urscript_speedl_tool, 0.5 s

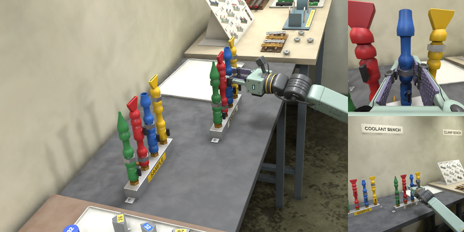R 107 586 1234, -82 -1 57, 57 2 82, 28. Base. Camera 717, -6 50 86, 99 12 0

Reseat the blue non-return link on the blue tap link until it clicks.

speedl(in_tool([0.002, 0.001, -0.001, 0.00, 0.00, 0.00]), a=5)
rq_move(254)
set_base([0.000, 0.000, 0.000])
